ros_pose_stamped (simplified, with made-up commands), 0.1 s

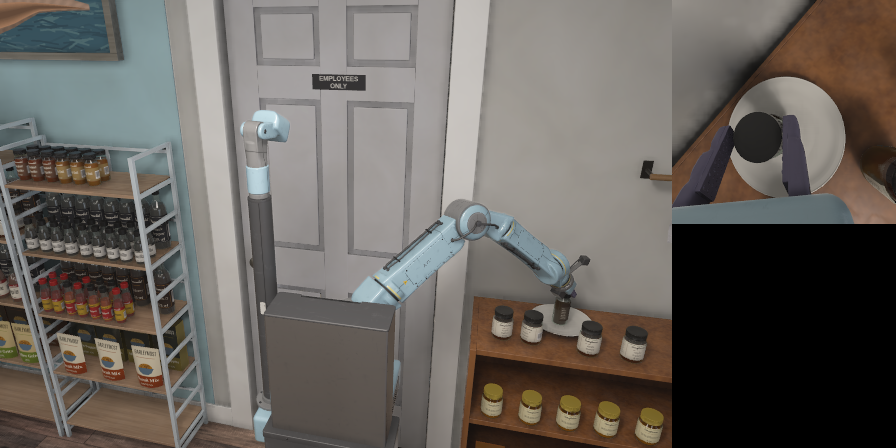R 509 -590 124, 55 -46 -69, -65 -76 -1, 46. Base. Camera -1083 -261 968, 89 24 -38, 25 -97 -1
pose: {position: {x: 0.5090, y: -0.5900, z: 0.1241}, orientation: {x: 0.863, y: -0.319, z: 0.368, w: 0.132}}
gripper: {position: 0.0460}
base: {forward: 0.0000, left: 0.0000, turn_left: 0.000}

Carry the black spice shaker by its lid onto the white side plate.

pose: {position: {x: 0.5090, y: -0.5900, z: 0.1231}, orientation: {x: 0.863, y: -0.319, z: 0.368, w: 0.132}}
gripper: {position: 0.0720}
base: {forward: 0.0000, left: 0.0001, turn_left: 0.000}
